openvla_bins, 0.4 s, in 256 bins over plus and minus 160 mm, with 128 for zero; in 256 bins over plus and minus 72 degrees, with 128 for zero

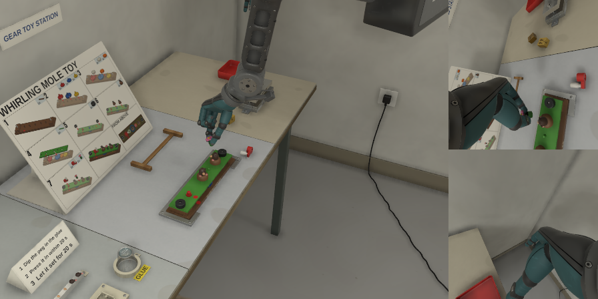R 88 -503 1798, -21 91 36, -14 -39 91, 72, tips 15 -12 123, 16 105 124, 6 44 75, -10 40 66. L -37 -31 1336, -29 93 23, 52 35 -78, 1, tips 15 -34 125, 17 -56 125, 7 -43 69, -10 -41 61. Base. Camera 862, 1 -80 -59

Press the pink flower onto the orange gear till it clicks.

128 128 128 128 128 128 191 128 128 128 128 128 128 128 128 128 128 128 128 126 147 114 126 102 135 0 128 128 128 128 128 128 128 128 128 128 128 128 128 128 128
